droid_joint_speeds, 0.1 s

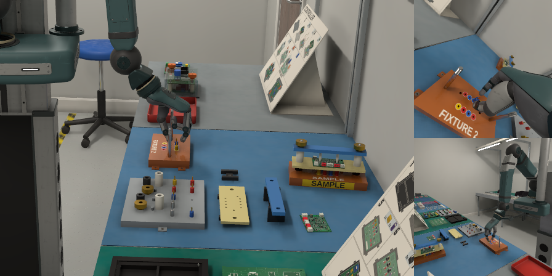R joints -81 44 132 -35 0, 115 451 49, 1 6 -100, 16 99 6, 8, tips 16 30 124, 15 63 125, 7 44 66. Torso joints 748. Base. Camera 1737 320 679, -93 12 -36, 11 99 4

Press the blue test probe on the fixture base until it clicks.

[-0.01, -0.17, 0.16, 0.01, 0.01, 0.91, 0.000, 0.000, 0.000, 0.000, 0.000, 0.000, 0.000, -0.002, 0.024, 0.000, 0.000, 0.000, 0.00]
